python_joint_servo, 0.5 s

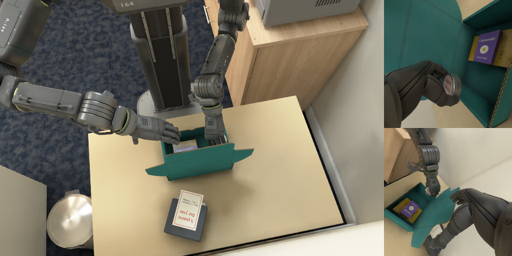R joints 59 43 -69 113 79 -60 -31, 452 -50 317, 16 2 -99, 0 100 2, 81, tips 13 -16 100, 18 95 101, 4 95 102, -10 95 99, -24 93 82. L joints -11 12 -26 111 -21 -60 3, 414 140 116, 18 38 -91, -92 40 -2, 47, tips 13 -11 104, 18 -72 105, 3 -70 105, -11 -65 102, -23 -67 92. Torso joints 880. Base. Camera 753 21 1051, -39 4 -92, 17 98 -3
right.servo_j([1.027, 0.748, -1.196, 1.968, 1.386, -1.040, -0.543])
right.gripper.move(0.081)
right.move_thumb(0.013, -0.016, 0.100)
right.move_index(0.018, 0.095, 0.101)
right.move_middle(0.004, 0.095, 0.102)
right.move_ring(-0.010, 0.095, 0.099)
right.move_little(-0.024, 0.093, 0.082)
left.servo_j([-0.193, 0.209, -0.458, 1.945, -0.372, -1.043, 0.048])
left.gripper.move(0.047)
left.move_thumb(0.013, -0.011, 0.104)
left.move_index(0.018, -0.072, 0.105)
left.move_middle(0.003, -0.070, 0.105)
left.move_ring(-0.011, -0.065, 0.102)
left.move_little(-0.023, -0.067, 0.092)
torso.move(0.880)
base.move(0.000, 0.000, 0.000)

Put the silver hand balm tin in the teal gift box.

right.servo_j([1.026, 0.749, -1.196, 1.968, 1.385, -1.039, -0.543])
right.move_thumb(0.013, -0.017, 0.099)
right.move_index(0.018, 0.095, 0.102)
left.servo_j([-0.141, 0.223, -0.547, 1.875, -0.424, -1.023, 0.155])
left.gripper.move(0.032)
left.move_thumb(0.014, -0.031, 0.101)
left.move_index(0.018, -0.059, 0.104)
left.move_middle(0.003, -0.061, 0.104)
